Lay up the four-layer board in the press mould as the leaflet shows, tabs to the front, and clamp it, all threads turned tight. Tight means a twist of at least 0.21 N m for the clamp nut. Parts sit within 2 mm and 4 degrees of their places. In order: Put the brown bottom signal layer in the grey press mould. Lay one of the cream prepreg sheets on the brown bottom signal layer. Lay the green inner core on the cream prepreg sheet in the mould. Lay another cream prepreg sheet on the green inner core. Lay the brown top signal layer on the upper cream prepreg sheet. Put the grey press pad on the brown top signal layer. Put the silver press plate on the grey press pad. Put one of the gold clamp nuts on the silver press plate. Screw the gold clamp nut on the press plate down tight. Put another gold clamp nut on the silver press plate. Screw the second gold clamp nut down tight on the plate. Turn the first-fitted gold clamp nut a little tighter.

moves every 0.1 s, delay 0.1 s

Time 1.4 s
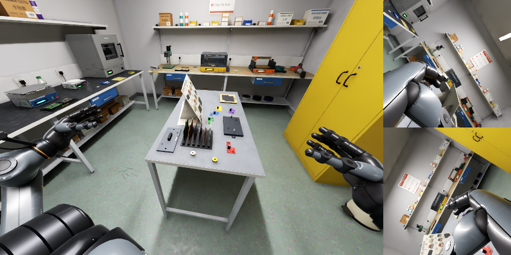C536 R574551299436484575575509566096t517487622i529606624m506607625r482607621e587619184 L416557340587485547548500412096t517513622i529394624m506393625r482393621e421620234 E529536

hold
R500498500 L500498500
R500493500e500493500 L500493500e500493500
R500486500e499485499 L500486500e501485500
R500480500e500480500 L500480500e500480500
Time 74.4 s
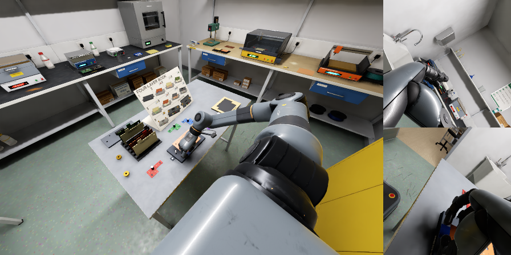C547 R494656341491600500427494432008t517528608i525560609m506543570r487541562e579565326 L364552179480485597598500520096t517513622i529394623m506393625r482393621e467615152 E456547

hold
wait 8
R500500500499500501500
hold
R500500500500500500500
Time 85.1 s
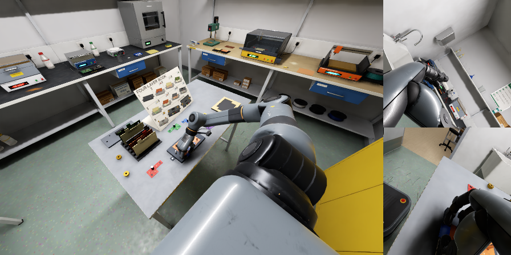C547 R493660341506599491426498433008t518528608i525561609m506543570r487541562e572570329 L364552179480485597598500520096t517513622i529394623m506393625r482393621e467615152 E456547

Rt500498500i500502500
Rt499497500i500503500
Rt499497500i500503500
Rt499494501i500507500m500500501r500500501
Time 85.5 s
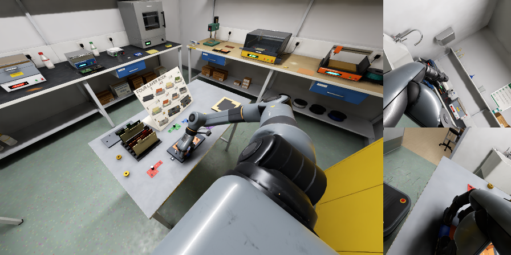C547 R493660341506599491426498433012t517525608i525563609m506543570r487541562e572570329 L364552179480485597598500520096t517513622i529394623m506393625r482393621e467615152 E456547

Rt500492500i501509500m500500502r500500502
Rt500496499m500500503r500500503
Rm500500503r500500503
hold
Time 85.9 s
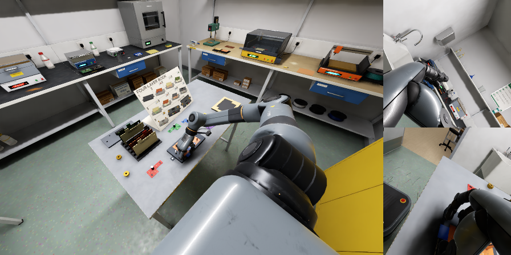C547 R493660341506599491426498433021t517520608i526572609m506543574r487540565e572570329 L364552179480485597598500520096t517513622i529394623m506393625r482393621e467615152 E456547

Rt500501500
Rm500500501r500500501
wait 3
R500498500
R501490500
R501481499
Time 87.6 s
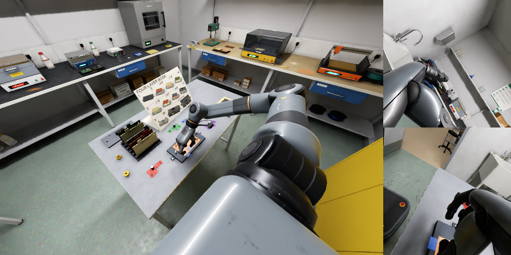C547 R494645340506599491426498433021t517520608i526572609m506543575r487540567e576560329 L364552179480485597598500520096t517513622i529394623m506393625r482393621e467615152 E456547

Rt500498503i500504505m500500504
Rt499490512i501514514m500503521
Rt499477515i502526515m500523541
Rt500472511i502528508m500556544
Rt501477503m500555529
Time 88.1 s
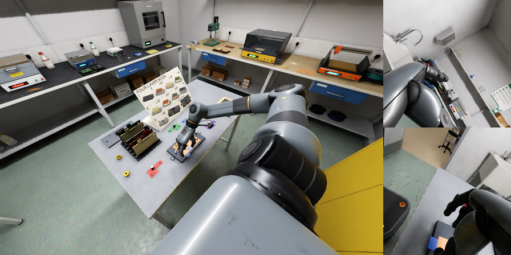C547 R494645340506599491426498433063t516500623i528598625m506563615r487540567e576560329 L364552179480485597598500520096t517513622i529394623m506393625r482393621e467615152 E456547

Rm500543510
Rt500495499i500503500m500519500
hold
Rt500499500
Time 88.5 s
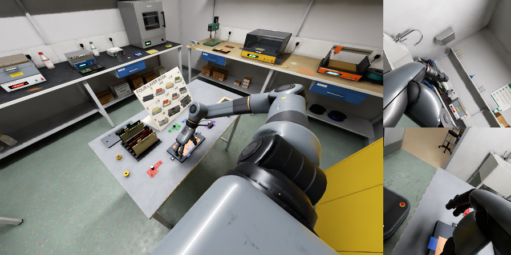C547 R494645340506599491426498433096t517487622i529606623m506606625r487540567e576560329 L364552179480485597598500520096t517513622i529394623m506393625r482393621e467615152 E456547

hold
R498499500500500501500t500502501i499493502m500497500
R488495503502502505500t500508502i499487502m500491500
R475490506504504509500t500511502i499485501m500488500
R461484508505505514500t500511501i499489500m500488500
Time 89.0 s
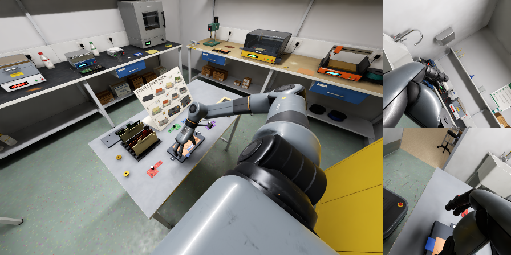C547 R490644341501600493424496435090t517492623i528597625m506601625r487540567e576561329 L364552179480485597598500520096t517513622i529394623m506393625r482393621e467615152 E456547

R451480510506506518500t500512500i499491499m500488500
R447478511508507519500t500510500i499489500m500488500
R446476512508508520500t500510500i499489500m500488500
R447475514508509521500t500511500i499488500m500488500
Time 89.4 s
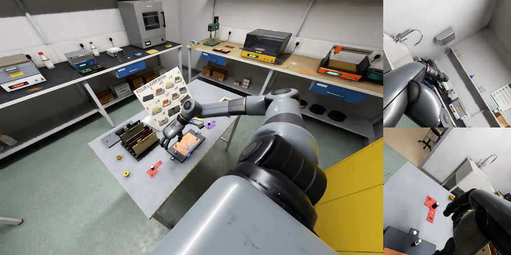C547 R468634346475597504421482441062t517505624i527583625m506586625r487540567e573567330 L364552179480485597598500520096t517513622i529394623m506393625r482393621e467615152 E456547

R448475515508510521500t500510500i499488500m500488500
R448473516508511520500t500510500i499488500m500488500
R449471517508512520500t500510500i499488500m500488500
R452468519507514520500t500510500i499494500m500489500
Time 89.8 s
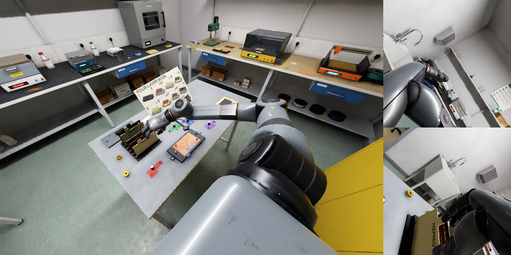C547 R444622353449584520421464450036t517517624i525569625m506571625r487540567e566577330 L364552179480485597598500520096t517513622i529394623m506393625r482393621e467615152 E456547

R456466521506516520500t500511500i500495500m500495500
R461462524505519519500t500502499i500497499m500498499
R466461527504522517500t501513497i499492498m500493498r500500498
R472463529502524515500t500503500i500499500m500498500r500499500
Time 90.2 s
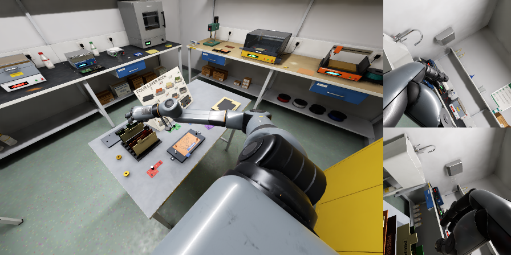C547 R425606364436565541423445468020t517526624i525562624m506564624r487540567e557586330 L364552179480485597598500520096t517513622i529394623m506393625r482393621e467615152 E456547

R477467530500525513500t500507498i500498499m500498499r500500499
R485474529496526510500t501514496i500495498m500494498r500500498
R493481528493526507500t500499500i500502500m500501500r500500501
R500490524490526503500t500504499i500499500m500498500r500500499
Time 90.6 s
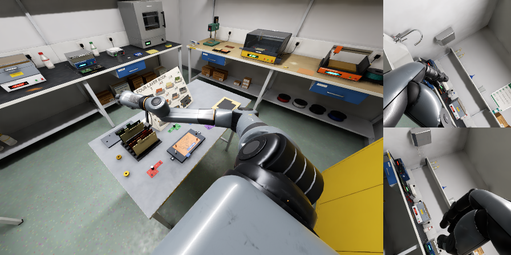C547 R417593378445557561427431499002t518538621i524557623m506558623r487540565e548581335 L364552179480485597598500520096t517513622i529394623m506393625r482393621e467615152 E456547

R504499519487525500500t499492503i500506502m500505502r500500502
R507510510483522496500
R508519501480518492500
R508524491478514489500
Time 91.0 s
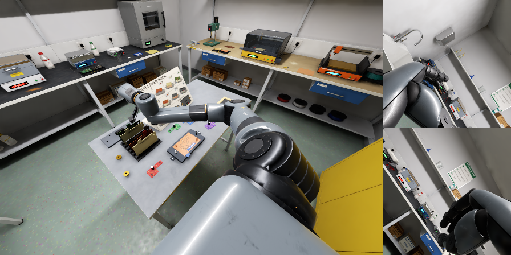C547 R420595384469573561432438539012t517533623i525562625m506562624r487540566e541578337 L364552179480485597598500520096t517513622i529394623m506393625r482393621e467615152 E456547

R508528483477510488500
R507528473476506487500
R507528466475503486500e490494502
R506526462475500486500e490494502
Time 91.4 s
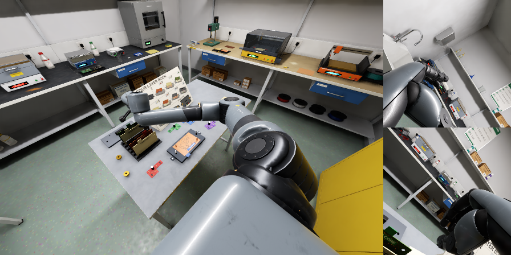C547 R424608374490594533429470564014t517532624i525563625m506562624r487540567e536576338 L364552179480485597598500520096t517513622i529394623m506393625r482393621e467614152 E456547

R504526459475497487500e489498501
R503525458476496488500
R503524461478496489500
R502522472485497492500
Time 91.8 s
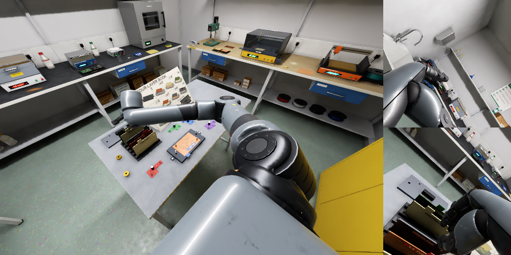C547 R426620355509600498424508565014t517532624i525563625m506562624r487540567e532577338 L364552179480485597598500520096t517513622i529394623m506393625r482393621e467615152 E456547

R501521483491498495500
R501513492495499497500
R501504498
hold
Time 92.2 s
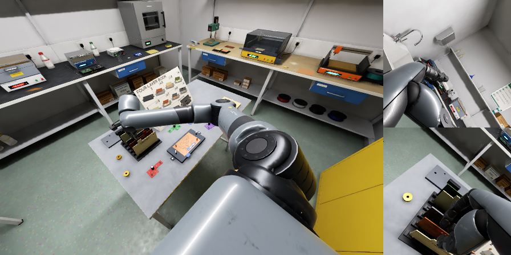C547 R427627348516598486423521560014t517532624i525563625m506562624r487540567e530579337 L364552179480485597598500520096t517513622i529394623m506393625r482393621e467615152 E456547

hold
Rt500493500i499493500m500493500r500498494
Rt500487500i499486495m500487493
Ri499486495m500487493
Ri499490496m500489494r500499497
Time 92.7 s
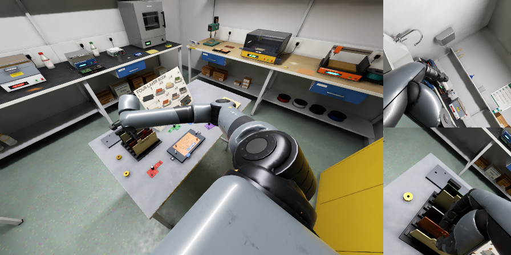C547 R427627348516598486423521561013t517524624i524553623m506553621r487539562e530579337 L364552179480485597598500520096t517513622i529394623m506393625r482393621e467615152 E456547

Ri499493496m500493494
hold
hold
Ri500498497
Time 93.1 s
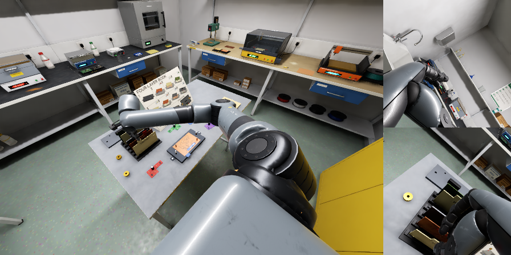C547 R427627348516598486423521561008t517519624i523543617m506544613r487538560e530579337 L364552179480485597598500520096t517513622i529394623m506393625r482393621e467615152 E456547

Ri500498497
Ri500498497
Ri500498498
Ri500499499
R500501500
R500508502
R500516503500501501500
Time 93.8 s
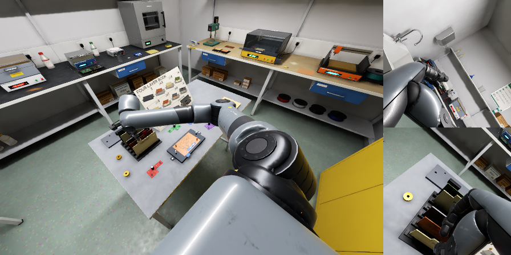C547 R427628348516598486423521561007t517519624i523541613m506544613r487538559e530579337 L364552179480485597598500520096t517513622i529394623m506393625r482393621e467615152 E456547

R501519502
R501518500
R502515498
R503510497
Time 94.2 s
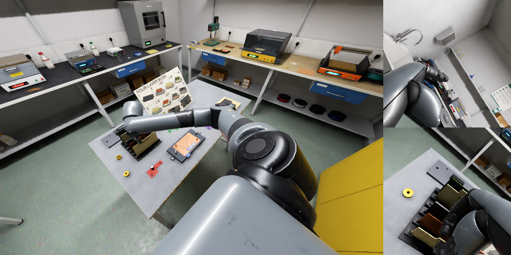C547 R427636348515598486424521561007t517519624i523541613m506544613r487538559e530582335 L364552179480485597598500520096t517513622i529394623m506393625r482393621e467615152 E456547

R503505498
hold
Rm500501502
hold
Rt500514500m500502503
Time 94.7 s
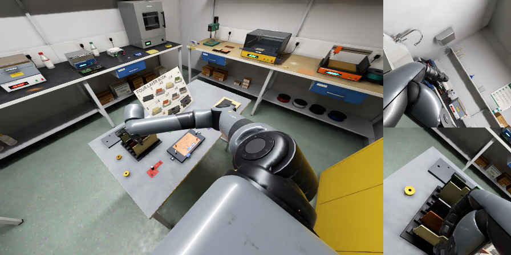C547 R428637348515598486424520561006t517519624i523541613m506543613r487538559e531583335 L364552179480485597598500520096t517513622i529394623m506393625r482393621e467615152 E456547

Rt500520499m500503503
Rt501520498
Rt502522496m500504502
Rt503524493i500497498m500503500
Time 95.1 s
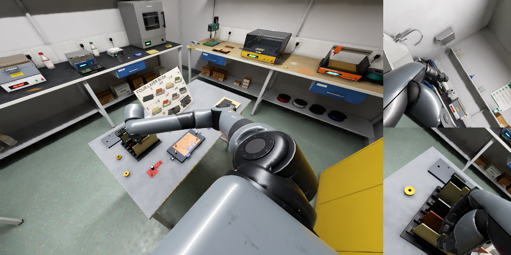C547 R428637348515598486424520561000t517531624i523543615m506545615r487538559e531583335 L364552179480485597598500520096t517513622i529394623m506393625r482393621e467615152 E456547

Rt502523493i500495497m500502499
Rt501522493i499491495m500499497
Rm500496496
Rt501521493m500494496
hold
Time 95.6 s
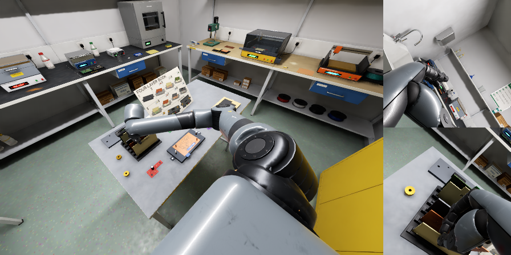C547 R428637348515598486424521561000t516533624i523544615m506546613r487538559e531583335 L364552179480485597598500520096t517513622i529394623m506393625r482393621e467615152 E456547

hold
R500494501t504521493i500495497m500497501
R500485501i499493495m500496501
R499475501i499490493m500494500e500488505
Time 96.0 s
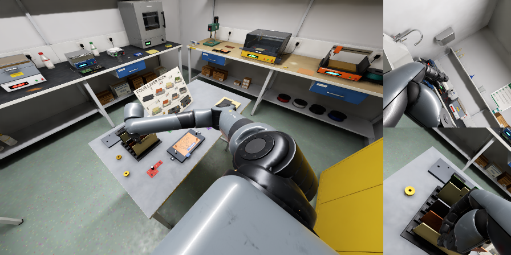C547 R428634348515598485424521561000t516533624i523544615m506546615r487538559e531582336 L364552179480485597598500520096t517513622i529394623m506393625r482393621e467615152 E456547

R500467500i499489492m500492497e500485506
R503457500500499502500t502522493i499489492m500492495e506483507
R508450500501497505500i499489492m500492493
R521460500501493513500
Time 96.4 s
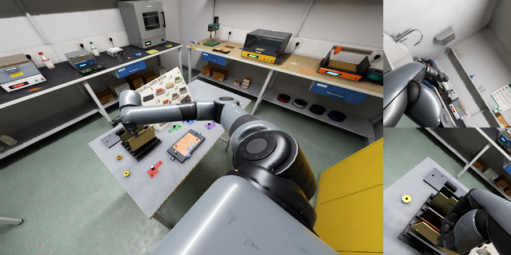C547 R430616348511598487422517560000t517532625i523543614m506544616r487538559e535575339 L364552179480485597598500520096t517513622i529394623m506393625r482393621e467615152 E456547

R534477500502490521500
R543489500504489525500
R544495500505491525500
R539501498506493522500e567480472
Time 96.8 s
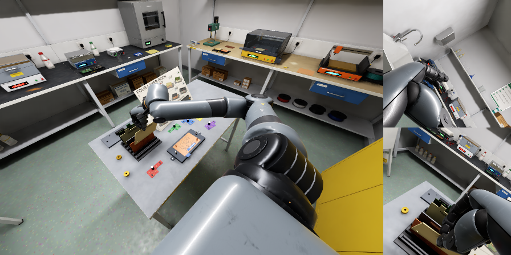C547 R445609348479597493414485548000t516532625i523543614m506544615r487538559e566570332 L364552179481485597598500520096t517513622i529394623m506393625r482393621e467615152 E456547

R533505497507495520500e553485470
R529508496507496518500e544503466 L498501499
R530512496507497517500
R533515497508499518500
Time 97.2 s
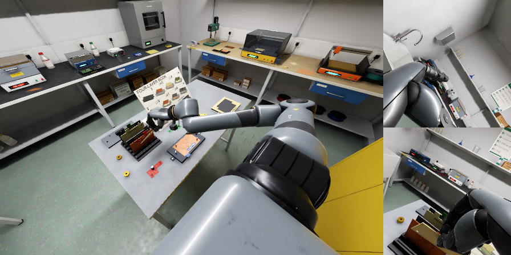C547 R458611347452588501419456539000t516532625i523543614m506544615r487538559e588571317 L364553179481485597598500520096t517513622i529394623m506393625r482393621e468615152 E456547

R537518498511502519500
R541524498513505520500
R543531497514508521500
R542535496515510521500
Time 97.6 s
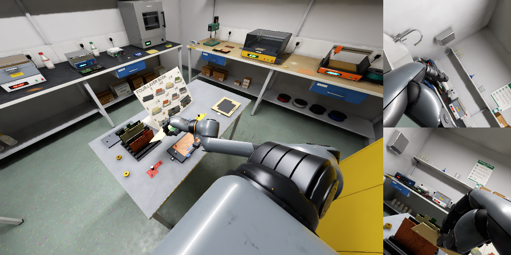C547 R474619348429568520440427533000t516532625i523542614m506544615r487538559e596594283 L364552179480485597598500520096t517513622i529394623m506393625r482393621e467615152 E456547

R539537496516512519500
R537541496516514518500
R534543497515515518500
R531543497514515517500
